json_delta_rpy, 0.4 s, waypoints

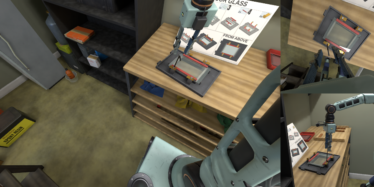R 460 232 1056, 8 6 -100, 55 -84 -1, 40. Base. Head 30 58. Camera -21 170 1392, 46 27 -85, 51 -86 0

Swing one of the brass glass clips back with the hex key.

{"arm": {"position": {"x": 5.3, "y": 1.1, "z": -32.3}, "rotation": {"roll": 1.0, "pitch": 1.3, "yaw": -3.6}, "grip": 0.21}, "base": {"forward": 0.0, "left": -0.1, "turn_left": 0.0}}
